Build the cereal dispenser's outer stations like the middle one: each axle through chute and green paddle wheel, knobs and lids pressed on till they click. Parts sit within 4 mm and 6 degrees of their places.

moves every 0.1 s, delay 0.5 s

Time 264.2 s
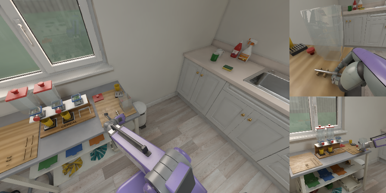C545 R444712400465571561587500550000t516537621i516562622m507532572r492528567l483530558e455667337

Rt501513495i500490497
R501500501
Rt502513495i501489497
Ri502488497
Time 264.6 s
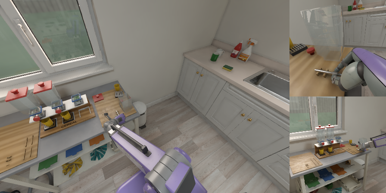C545 R444712400465571561587500550000t515537622i517561622m507532570r492529564l483531556e455667337

Rt502514495i502487497
Rt502515494i502486496
R501494500
R500482500
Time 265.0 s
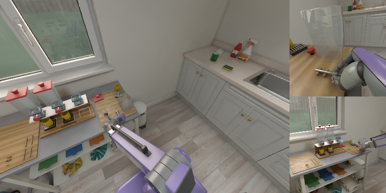C545 R444712400465571561587500550000t515538622i516561622m507532570r492529564l483531556e455667337

R493470499501500500500
R479462497502501499500
R466461495503502499500
R457463493503502499500
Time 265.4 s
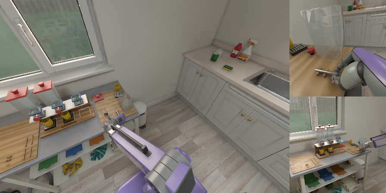C545 R444712400465571561587500550000t515538622i516561622m507532570r492529564l483531556e455667337

R453466490503502499500
R452468488
R452469487502501501500
R451470486
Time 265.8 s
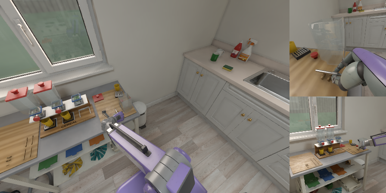C545 R439700399466570562587499549000t515538622i516561622m507532570r492529564l483531556e449657336

R451471485
R450472484500499501500
R451473483
R450474483499498501500
